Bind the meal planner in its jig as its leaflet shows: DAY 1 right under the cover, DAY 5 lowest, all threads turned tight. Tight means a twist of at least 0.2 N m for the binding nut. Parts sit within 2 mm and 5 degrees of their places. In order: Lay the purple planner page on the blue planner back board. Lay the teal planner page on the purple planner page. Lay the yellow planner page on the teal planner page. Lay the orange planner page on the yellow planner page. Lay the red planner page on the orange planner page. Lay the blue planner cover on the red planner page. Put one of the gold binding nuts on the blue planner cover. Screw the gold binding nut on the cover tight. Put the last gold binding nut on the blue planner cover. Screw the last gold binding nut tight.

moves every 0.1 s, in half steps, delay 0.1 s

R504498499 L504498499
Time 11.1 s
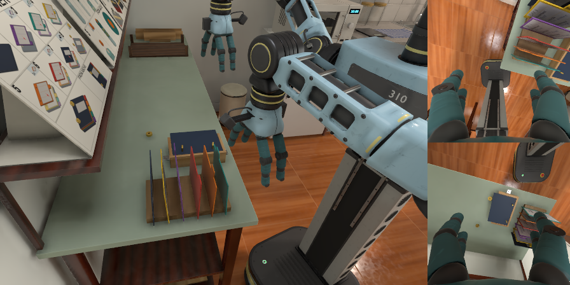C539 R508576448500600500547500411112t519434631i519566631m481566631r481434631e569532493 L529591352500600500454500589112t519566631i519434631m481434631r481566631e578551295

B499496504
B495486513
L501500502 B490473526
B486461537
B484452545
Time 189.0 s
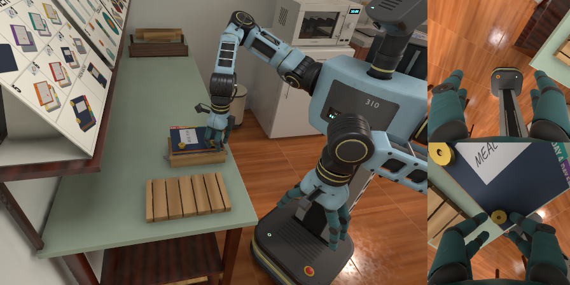C539 R513641426500600500526500597035t519475631i519526631m481525631r481475631e529566499 L562618333500600500435500576112t519566631i519434631m481434631r481566631e635581319

R498498523501358502500e499530524
R495500522500358500500
R491500521500358500500
R487500516500358500500
R483498511500360500500
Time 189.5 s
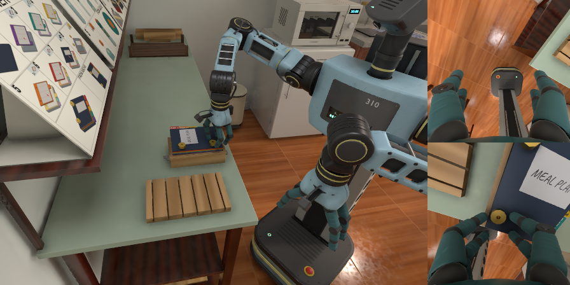C539 R512641430500600500429500571035t519475631i519526631m481525631r481475631e529572504 L562618333500600500435500576112t519566631i519434631m481434631r481566631e635581319

R482498507501360502500
R480498504501358502500e496508498
R480498501500358500500
R480498496500358500500
R482498491500358500500
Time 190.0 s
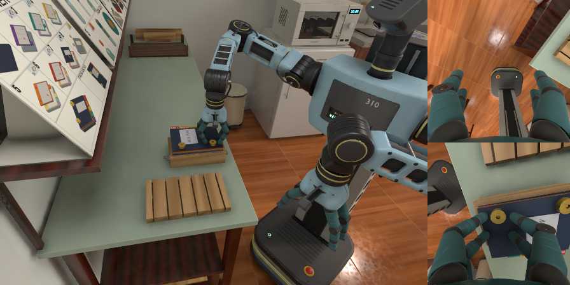C539 R507641432500600500403500474035t519475631i519526631m481525631r481475631e529573504 L562618333500600500435500576112t519566631i519434631m481434631r481566631e635581319

R486498486498358501500
R490500485500376500500
R495502488500418500500
R499504496
hold
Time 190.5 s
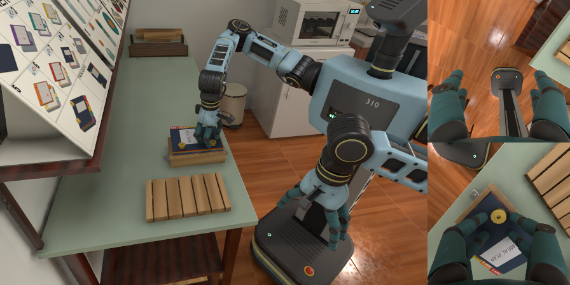C539 R504642429501600500457500410035t519475631i519526631m481525631r481475631e527572501 L562618333500600500435500576112t519566631i519434631m481434631r481566631e635581319

hold
hold
Rt500504500i500496500m500496500r500504500
Rm500497500r500503500
Rt500505499i500492498m500492498r500508498
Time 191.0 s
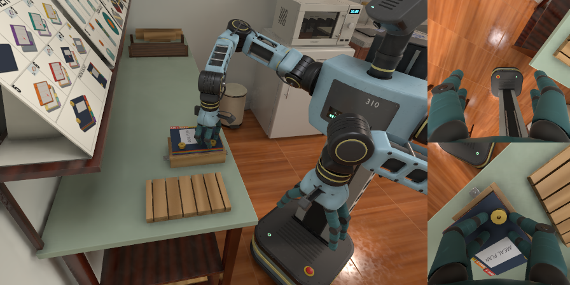C539 R504642429500600500459500409030t519477631i519523631m481523631r481477631e528572501 L562618333500600500435500576112t519566631i519434631m481434631r481566631e635581319

Rt500505500i500494500m500495500r500506500
Rt500505500i500495500m500496500
Ri500501501m500497501r500504501
Rt500499500i500501500m500496500
Rt500504498i500492497m500495498r500506497
Rt500509497i500485495m500489496r500512495
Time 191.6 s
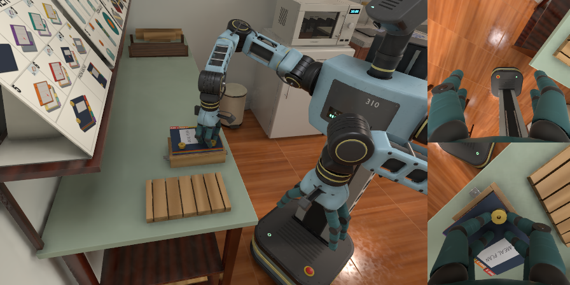C539 R504642429500600500459500409023t519481631i519520632m481516631r481484631e528572501 L562618333500600500435500576112t519566631i519434631m481434631r481566631e635581319

Rt500512496i500480493m500485494r500515493
R503498500500502500500i500482493m500488495
R507498505498538501500t500512496i500481493e501508504
R511498509498584501500e503510510
R516498513500620500500e504510515
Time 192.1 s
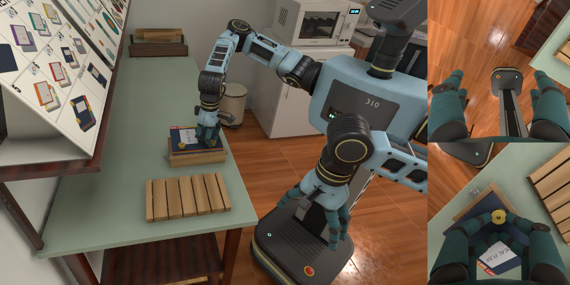C539 R505642430500600500449500414019t519483630i519517631m481507627r481494627e528573502 L562618333500600500435500576112t519566631i519434631m481434631r481566631e635581319

R519498513500636500500
R522498510500640500500
R525498505500642500500
R526498499500642500500
R525498495500642500500e500490494
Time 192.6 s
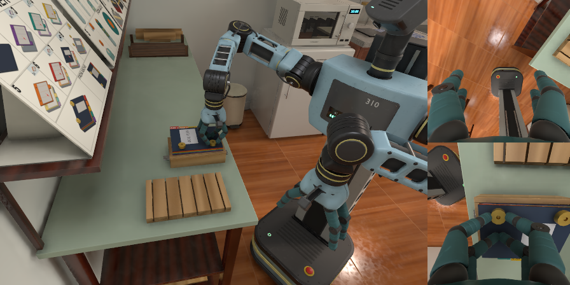C539 R508642432500600500400500496019t519482631i519517631m481507627r481494627e529573504 L562618333500600500435500576112t519566631i519434631m481434631r481566631e635581319

R523498491500642500500e498490491
R521498488500642500500
R517500483500642500500
R513500481500642500500
R509498479500642500500
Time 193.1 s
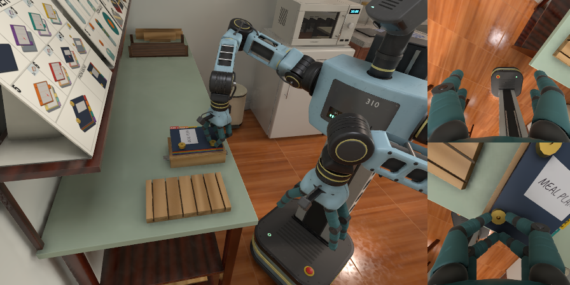C539 R513642430500600501447499585019t519482631i519517631m481507627r481494627e529569502 L562618333500600500435500576112t519566631i519434631m481434631r481566631e635581319

R505498478500642500500e495476473
R499498477500642500500
R495500478498642501500
R490500479498642501500
R487500482498642501500
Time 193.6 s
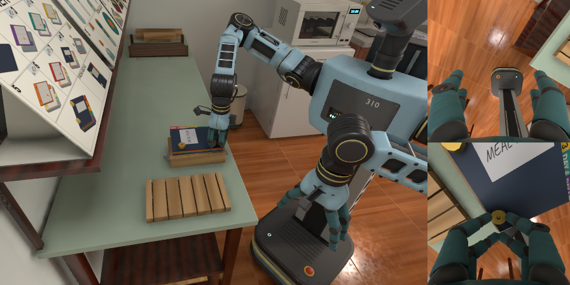C539 R513642425500600500547499588019t519483631i519517631m481507627r481494627e528564496 L562618333500600500435500576112t519566631i519434631m481434631r481566631e635581319

R483498486500642500500e499478472
R479498491500642500500e501482476
R480500496500642500500e502482480
R479500500500642500500e503480482
R480500504500642500500e506478485
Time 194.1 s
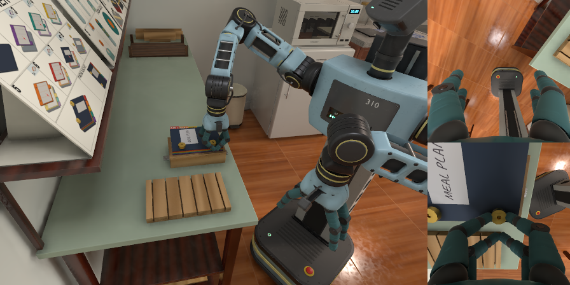C539 R509642422501600500600499503019t519483631i519518631m481507627r481494627e529559491 L562618333500600500435500576112t519566631i519434631m481434631r481566631e635581319

R481498508500638500500e507480486
R487498509501604502500
R494498505501558502500
hold
hold
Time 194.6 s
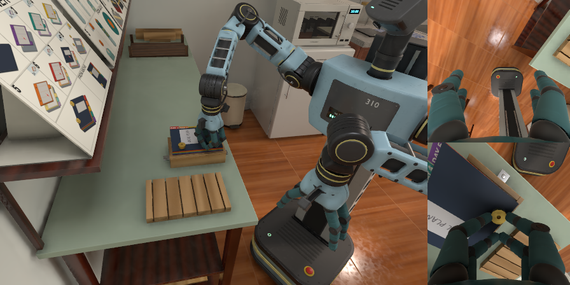C539 R505642423500600500574500433019t519483631i519518631m481507627r481494627e530556489 L562618333500600500435500576112t519566631i519434631m481434631r481566631e635581319

hold
R503500500498500501500
hold
hold
hold
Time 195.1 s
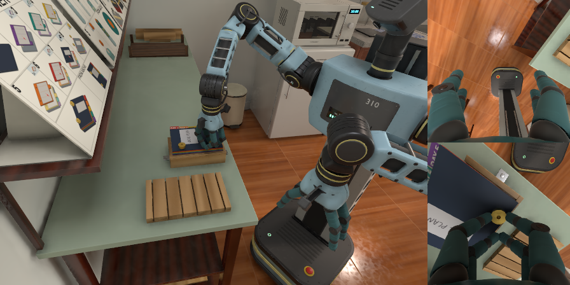C539 R505642423500600500574500432019t519483631i519518631m481507627r481494627e530556490 L562618333500600500435500576112t519566631i519434631m481434631r481566631e635581319

Rt500506498i500489496m500497499r500503499
Rt500501500i500499500m500499500r500501500
Rt500498500i500502500m500502500r500498500
Rt500496500i500504500m500504500r500496500
Rt500492500i500508500m500512501r500488501
Rt500492500m500514503r500486503
Rt500497500i500504500m500512503r500487503
Rm500508502r500491502
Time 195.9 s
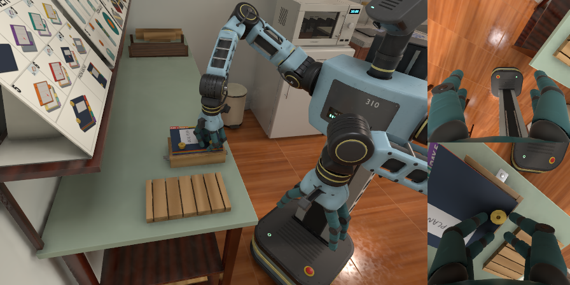C539 R505642423500600500574500432036t519473631i519526632m481520630r481481629e530556490 L562618333500600500435500576112t519566631i519434631m481434631r481566631e635581319

R504496499500478500500m500505501r500494501
R512494495500434500500
R518492493500390500500r500498501
R525494495500364500500
R526496499500356500500m500501500e490526513
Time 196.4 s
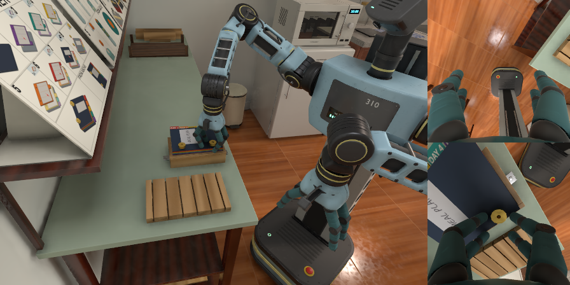C539 R508642422500600500597500478035t519475631i519526632m481525631r481475631e529558491 L562618333500600500435500576112t519566631i519434631m481434631r481566631e635581319

R525498502500354500500e492526515
R525500508500354500500e493528519
R523500512500354500500e496526520
R519498516500354500500
R514498520500354500500
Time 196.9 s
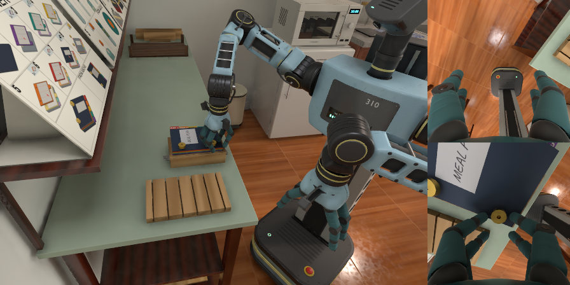C539 R512641424501600500565500576035t519475631i519526632m481525631r481475631e528564495 L562618333500600500435500576112t519566631i519434631m481434631r481566631e635581319

R511498522500354500500
R507500523500354500500
R502500524500354500500
R497500524500354500500e502530527
R493498522500354500500e501530523
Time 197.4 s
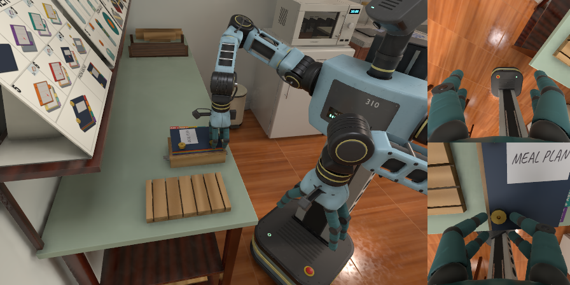C539 R513642429500600500464500593035t519475631i519526632m481525631r481475631e529569502 L562618333500600500435500576112t519566631i519434631m481434631r481566631e635581319

R487498519500354500500e501526520
R483498514500354500500e500518513
R482500510500354500500
R481498506501354502500
R480500501501354502500
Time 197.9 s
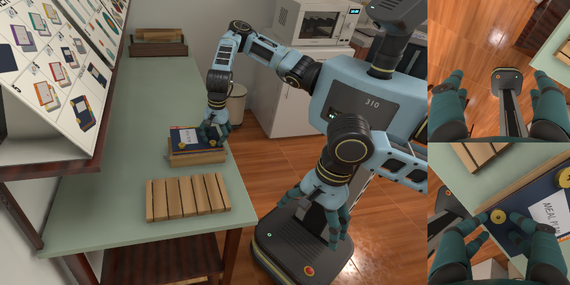C539 R509642432500600500401500512035t519475631i519526632m481525631r481475631e529573504 L562618333500600500435500576112t519566631i519434631m481434631r481566631e635581319

R479498497500352500500
R481498490500352500500
R485500489500376500500e491502487
R494502492498420501500e494502490
R497504497e496504495
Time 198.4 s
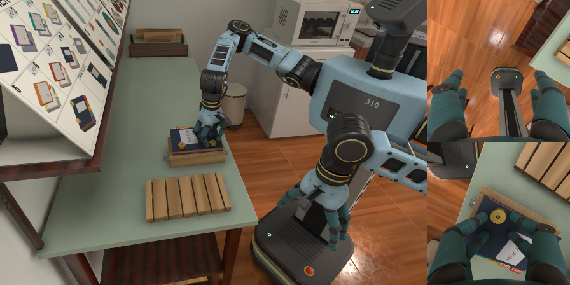C539 R505642430500600500433500426035t519475631i519526632m481525631r481475631e528573502 L562618333500600500435500576112t519566631i519434631m481434631r481566631e635581319

hold
hold
hold
Rt500504500i500494500m500496500r500505500
Rt500512500i500487500m500488500r500512500
Ri500487500r500512500
